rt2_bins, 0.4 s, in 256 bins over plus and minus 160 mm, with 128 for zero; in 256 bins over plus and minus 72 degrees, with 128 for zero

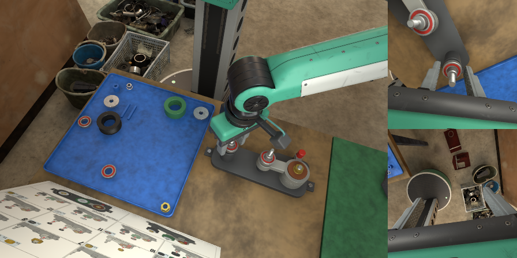R 398 -380 1161, 0 0 -100, 0 -100 0, 110. L 503 279 917, 0 0 -100, 84 -54 0, 44. Camera 822 317 1472, -48 -20 -85, -44 89 4

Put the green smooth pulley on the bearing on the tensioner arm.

0 128 128 128 128 128 128 0 127 127 163 128 128 128 154
